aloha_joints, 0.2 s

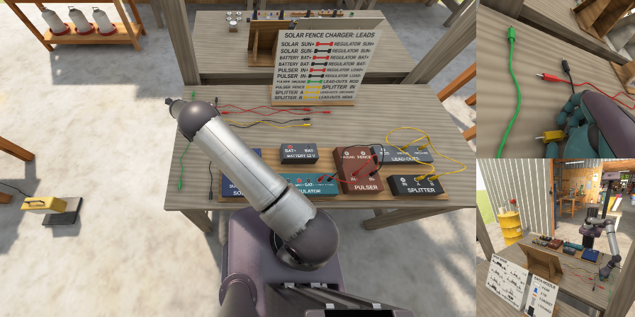R joints -46 76 -15 54 -31 46 99, 637 332 846, 0 0 -100, 82 -57 0, 16, tips 17 25 107, 17 68 108, 6 43 75, -10 40 66, -21 39 59. Torso joints 777. Base. Head 0 62. Camera 7 156 1643, 47 0 -88, 0 -100 0
[-0.795, 1.335, -0.255, 0.943, -0.542, 0.797, 1.727, 0.16, 0.017, 0.025, 0.107, 0.017, 0.068, 0.108, 0.006, 0.043, 0.075, -0.010, 0.040, 0.066, -0.021, 0.039, 0.059, 0.777, 0.000, 0.000, 0.000, -0.001, 1.081]

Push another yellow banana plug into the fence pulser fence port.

[-0.795, 1.337, -0.254, 0.943, -0.542, 0.796, 1.726, 0.11, 0.018, 0.030, 0.106, 0.018, 0.063, 0.108, 0.006, 0.044, 0.075, -0.010, 0.040, 0.066, -0.021, 0.039, 0.060, 0.777, 0.000, 0.000, 0.000, -0.001, 1.081]
